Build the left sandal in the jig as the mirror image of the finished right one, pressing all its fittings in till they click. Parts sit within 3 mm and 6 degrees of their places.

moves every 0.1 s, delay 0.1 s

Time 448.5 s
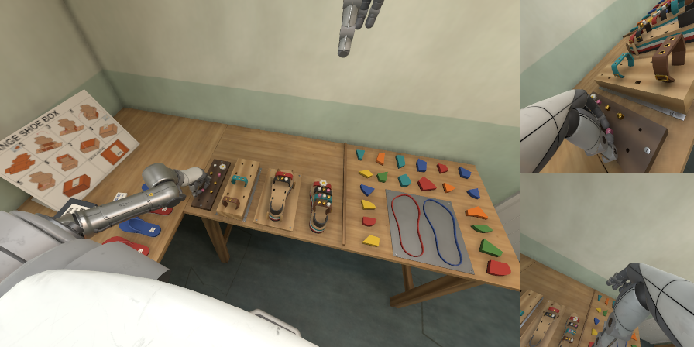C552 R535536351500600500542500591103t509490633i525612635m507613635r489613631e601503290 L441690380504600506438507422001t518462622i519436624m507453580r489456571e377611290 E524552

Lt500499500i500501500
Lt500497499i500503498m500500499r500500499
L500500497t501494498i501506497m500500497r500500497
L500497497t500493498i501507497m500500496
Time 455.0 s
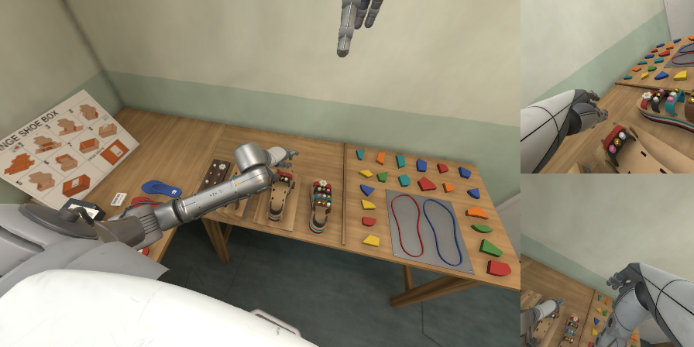C552 R534536351500600500542500591103t509490633i525612635m507613635r489613631e600502290 L521662380519598508439518423037t529402609i523350610m504349623r481366623e422631310 E524552

Lt501496496i504501501m500492494
Lt499505500i496523518m499521513r501504504
Lt497520499i490560531m499573517r503549523
Lt494540490i492587523m501605482r506597505
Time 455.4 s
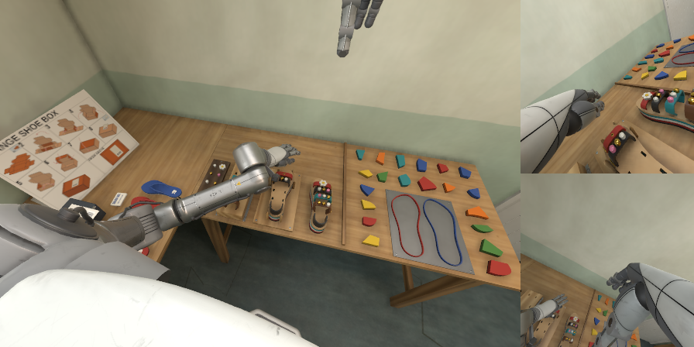C552 R534536351500600500542500591103t509490633i525612635m507613635r489613631e600502290 L521662380519598508439518423016t529402604i522372627m503368632r482359619e422631310 E524552

Lt494549483i497576507m503585452r507597462
Li501547497r506560442
Lt499514486
Lt500505497
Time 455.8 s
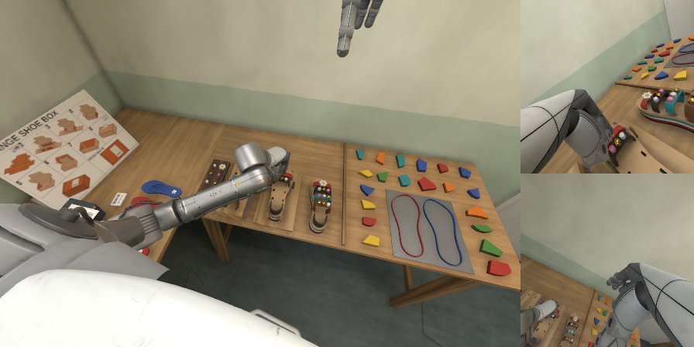C552 R534536351500600500542500591103t509490633i525612635m507613635r489613631e600502290 L521662380519598508439518423000t523450588i518446635m506453585r489456575e422631310 E524552

Lt500502499i501504499m500501497
L496502501i501504499m500500496r500500499
L489507504i500503499
L487510504i499499500
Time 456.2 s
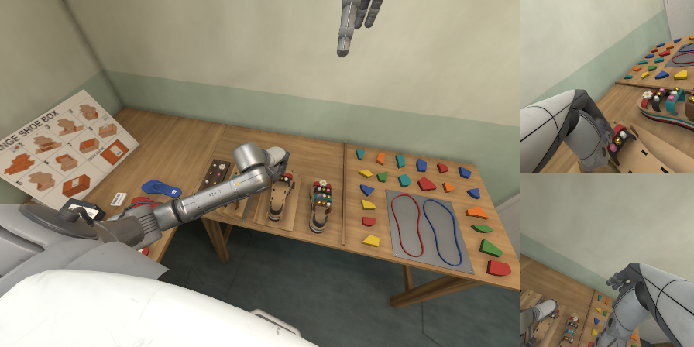C552 R534536351500600500542500591103t509490633i525612635m507613635r489613631e600502290 L518664381518598508439517423000t523452587i519450634m506453581r490456572e420630309 E524552

L493509502
L497509500i500499501
L499511497i500502500
L499513496i500502500
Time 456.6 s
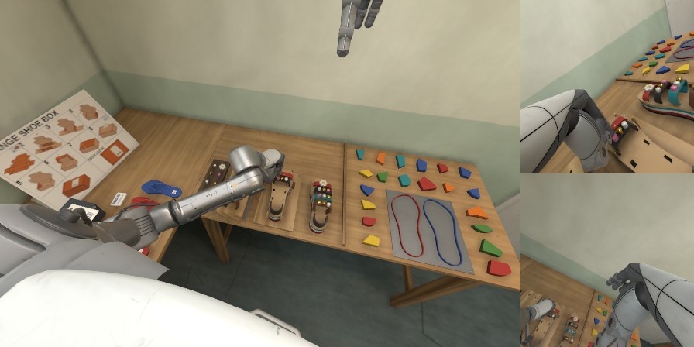C552 R534536351500600500542500591103t509490633i525612635m507613635r489613631e600502290 L517668382519598508439518423000t523452587i519449634m506453581r490456572e419631308 E524552

L498517495i500501500
L498520495i500499500
hold
L499518496498500502500i500499500
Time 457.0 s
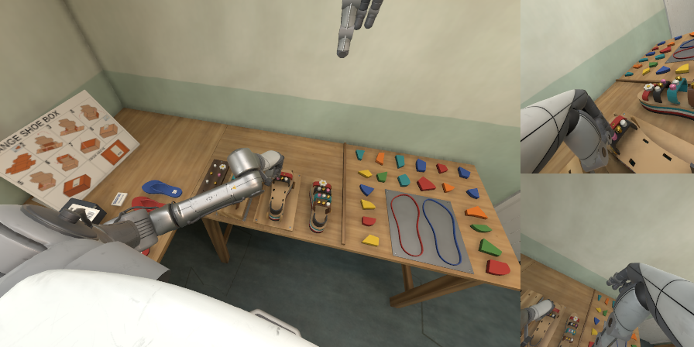C552 R534536352500600500542500591103t509490633i525612635m507613635r489613631e600503291 L517669383520598510439520423000t523452587i519449634m506453581r490456572e419632308 E524552

Li500499500
Li500499500
L499510497
L500497498
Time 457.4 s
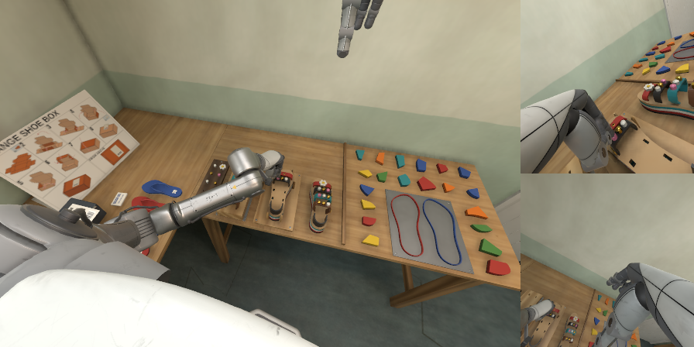C552 R535536352500600500542500591103t509490633i525612635m507613635r489613631e600503291 L516668382519598509439519423000t522452587i519449634m506453581r490456572e419631309 E524552

L505489499
L513489497
L514494495i500499500
L508501495
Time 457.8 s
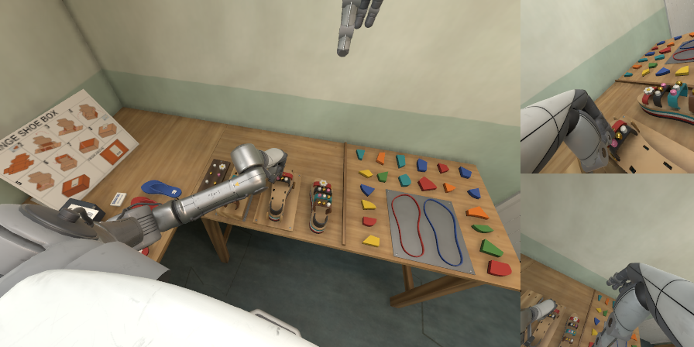C552 R534536351500600500542500591103t509490633i525612635m507613635r489613631e600502289 L520666381518598508439517423000t522452587i519450634m506453581r490456572e422631309 E524552

L501507497i500499500
L499512497i500499500
L498514497
L498517496
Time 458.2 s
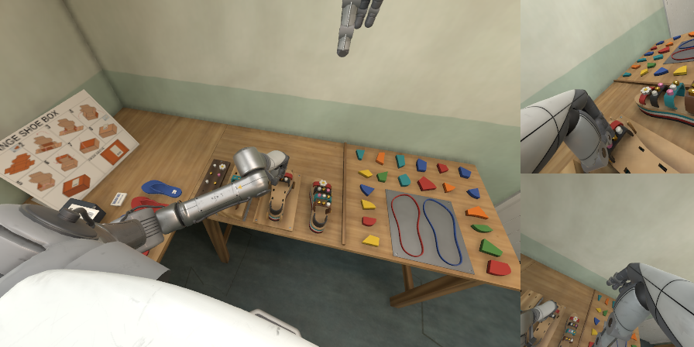C552 R534536351500600500542500591103t509490633i525612635m507613635r489613631e600502290 L520668381519598509439519423000t522453587i519451634m506453581r490456572e423632308 E524552

L498519496
L498519496
Li499499500
hold
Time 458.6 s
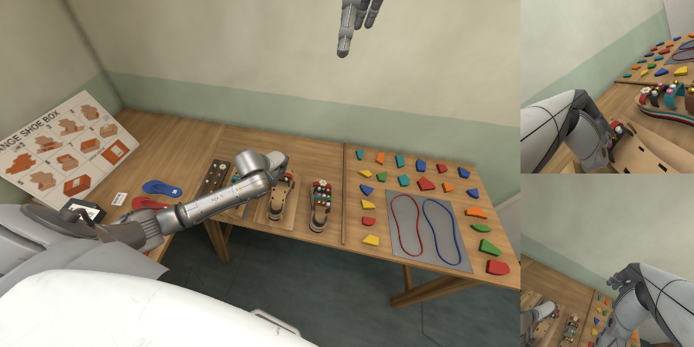C552 R534536352500600500542500591103t509490633i525612635m507613635r489613631e600503291 L521668382520598510439520423000t522453587i519450634m506453581r490456572e423633308 E524552

hold
L499504498
L501492499
L508489499i499498500
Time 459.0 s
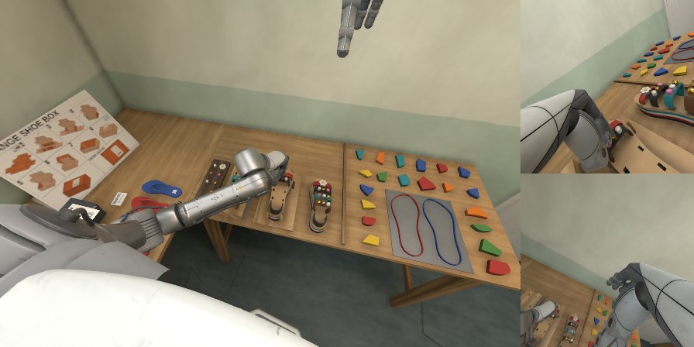C552 R534536352500600500542500591103t509490633i525612635m507613635r489613631e600503290 L520667381518598508439518423000t522453587i519451634m506453581r490456572e423632309 E524552

L514490497i499498501
L511498495i500499500
L504504496i500498501
L499510497
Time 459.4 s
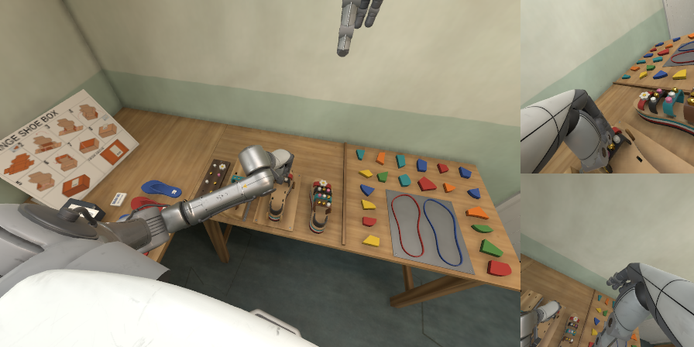C552 R534535351500600500542500591103t509490633i525612635m507613635r489613631e600502290 L524666380518598508439517423000t523452587i519450634m506453581r490456572e426633309 E524552

L498513497
L498515497i500501500e499501497
L498519496i499500500
L498519496
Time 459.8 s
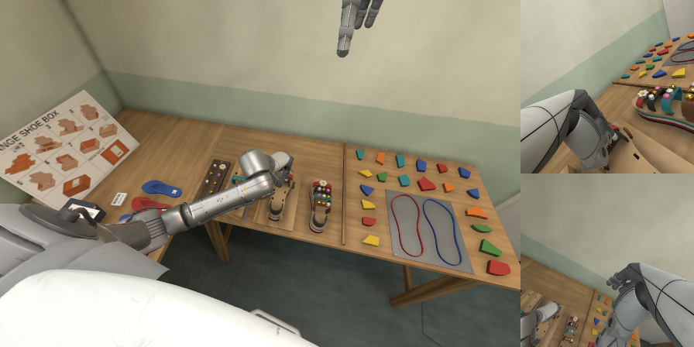C552 R534536351500600500542500591103t509490633i525612635m507613635r489613631e600503291 L524669380520598509439520423000t523452587i519448634m506453581r490456572e426633309 E524552

hold
hold
Li500501500
L498516498
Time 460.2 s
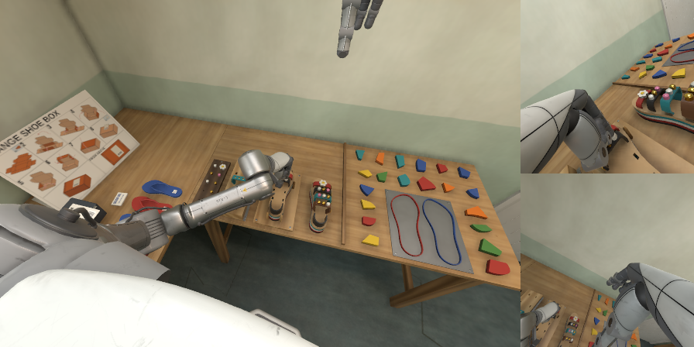C552 R535536352500600500542500591103t509490633i525612635m507613635r489613631e600503291 L524668381520598510439520423000t523452587i519448635m506453581r490456572e426633309 E524552

L499504499
L500491500
L499485501
L497483500
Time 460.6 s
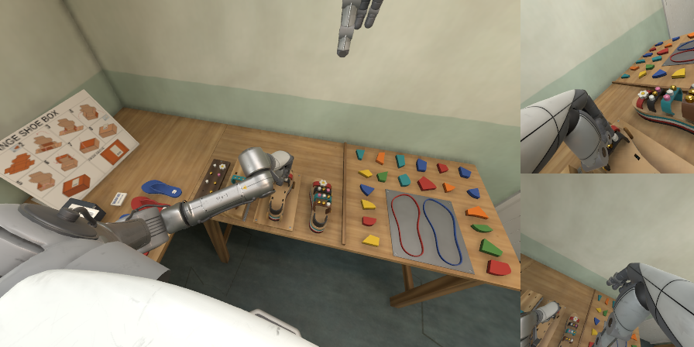C552 R534536351500600499542500591103t509490633i525612635m507613635r489613631e600502290 L524665380518598508439517423000t523452587i519448634m506453581r490456572e425632309 E524552

L492488498
L490492497
L493497498
L498499499
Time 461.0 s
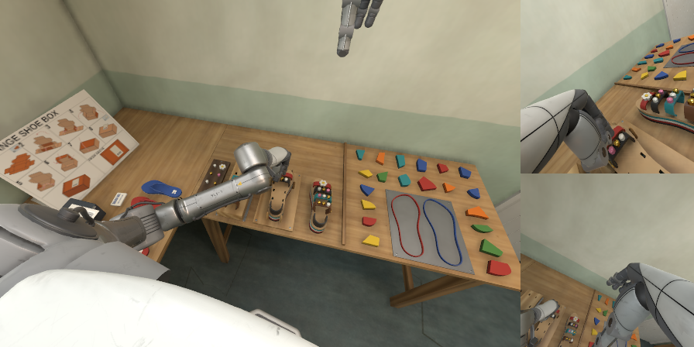C552 R534535351500600500542500591103t509490633i525612635m507613635r489613631e600502290 L521662380518598508439518423000t523452587i519448634m506453581r490456572e422631310 E524552

hold
hold
hold
hold
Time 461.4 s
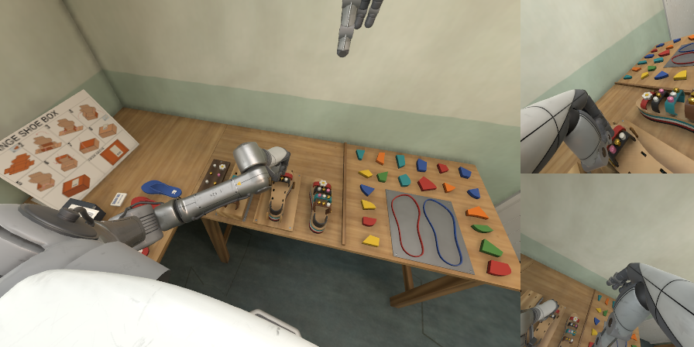C552 R534536351500600500542500591103t509490633i525612635m507613635r489613631e600502290 L521662380518598508439517423000t523452587i519448634m506453581r490456572e422631310 E524552

Lt500500502i500497501
Lt498502519i499482504m500499512
Lt493519541i501466505m499486536
Lt489543544i503451501m499462550
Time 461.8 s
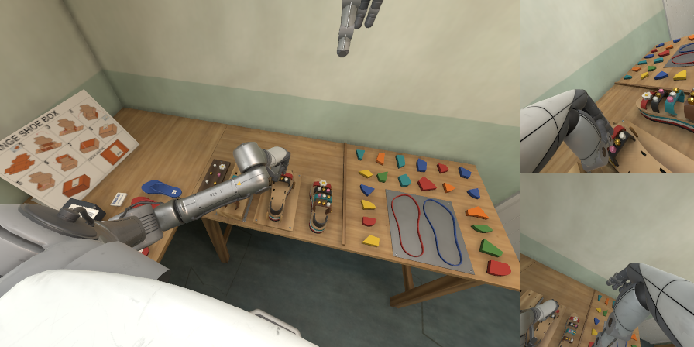C552 R534536351500600500542500591103t509490633i525612635m507613635r489613631e600502290 L521662380518598508439517423000t520454606i518431638m506452595r490456572e422631310 E524552

Lt489554528i506460498m501440541
Li507472495m502450519
Lm501469503
Lt499508498i502493498
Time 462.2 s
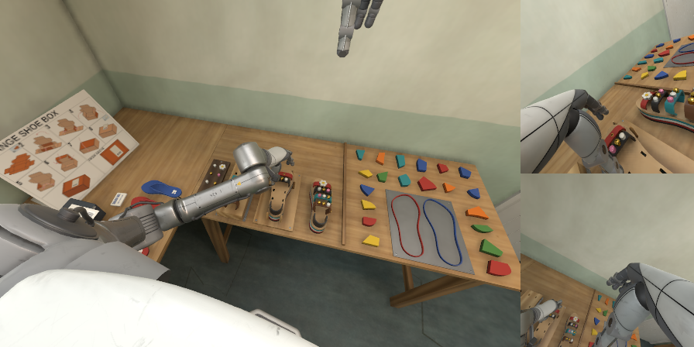C552 R534536351500600500542500591103t509490633i525612635m507613635r489613631e600502290 L521662380518598508439517423098t509507634i525392636m507392636r490456572e422631310 E524552

hold
L499499499t501496500i500500499m500505500
L496499499500499500500t501491501i500506500m500510500
L492500499500497501500t502488501i500509500m500512500
